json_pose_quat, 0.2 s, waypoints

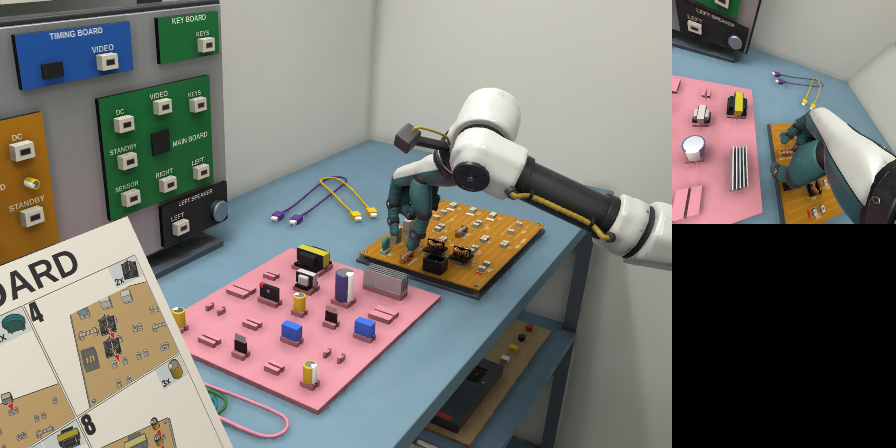R 497 -339 77, 12 5 -99, 60 -80 3, 18, tips 15 23 124, 15 71 126, 7 43 74, -10 40 66, -22 39 60. Base. Camera 420 589 489, 17 -90 -40, -98 -20 3
{"arm": {"position": [0.497, -0.339, 0.077], "rotation": [0.005, -0.946, -0.317, -0.066], "gripper": 0.018, "thumb": [0.015, 0.023, 0.124], "index": [0.015, 0.071, 0.126], "middle": [0.007, 0.043, 0.074], "ring": [-0.010, 0.040, 0.066], "little": [-0.022, 0.039, 0.060]}, "base": [0.000, 0.000, 0.000]}

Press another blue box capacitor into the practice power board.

{"arm": {"position": [0.498, -0.325, 0.077], "rotation": [0.010, -0.917, -0.394, -0.061], "index": [0.015, 0.070, 0.126], "middle": [0.006, 0.043, 0.074], "little": [-0.021, 0.039, 0.059]}}
